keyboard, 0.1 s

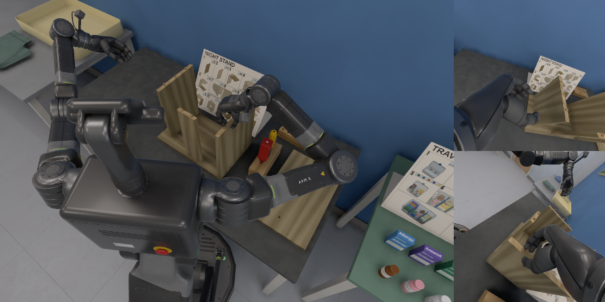R 7 705 600, -2 100 2, -90 -3 44, 16, tips 15 32 124, 23 62 124, 6 63 125, -10 40 66, -21 39 60. L -411 653 904, 73 58 -37, -27 -25 -93, 44, tips 15 -17 124, 21 -77 126, 4 -76 125, -13 -77 122, -28 -79 109. Base. Camera 1050, 0 83 56, 100 0 0

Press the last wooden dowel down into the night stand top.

R> f2 s1
